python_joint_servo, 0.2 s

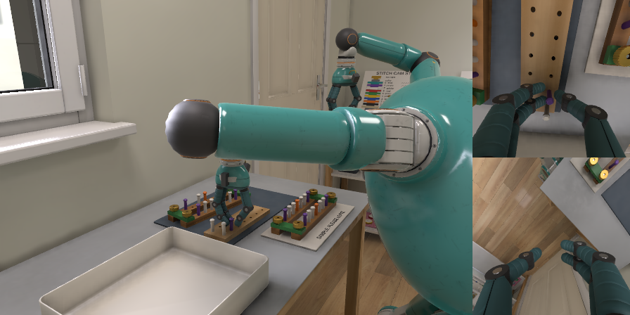R joints 119 112 -59 125 121 -105 0, 349 -348 252, -1 0 -100, 68 74 -1, 29, tips 0 -24 145, 12 23 147, -12 23 147. L joints 111 76 -82 123 -88 79 -105, 438 196 46, 0 1 -100, -100 -5 0, 11, tips 0 13 146, 12 -17 147, -12 -13 147. Torso joints 356. Base. Camera -55 900 445, 54 -80 -27, -83 -56 -2
right.servo_j([2.073, 1.948, -1.029, 2.186, 2.115, -1.838, 0.001])
right.gripper.move(0.029)
right.move_thumb(0.000, -0.024, 0.145)
right.move_index(0.012, 0.023, 0.147)
right.move_middle(-0.012, 0.023, 0.147)
left.servo_j([1.930, 1.329, -1.431, 2.152, -1.531, 1.387, -1.833])
left.gripper.move(0.011)
left.move_thumb(0.000, 0.013, 0.146)
left.move_index(0.012, -0.017, 0.147)
left.move_middle(-0.012, -0.013, 0.147)
torso.move(0.356)
base.move(0.000, 0.000, 0.000)

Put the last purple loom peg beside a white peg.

right.gripper.move(0.030)
right.move_thumb(0.000, -0.023, 0.145)
left.servo_j([1.929, 1.329, -1.432, 2.152, -1.532, 1.386, -1.833])
left.gripper.move(0.000)
left.move_thumb(0.000, 0.006, 0.144)
left.move_index(0.012, -0.018, 0.147)
left.move_middle(-0.012, -0.007, 0.145)
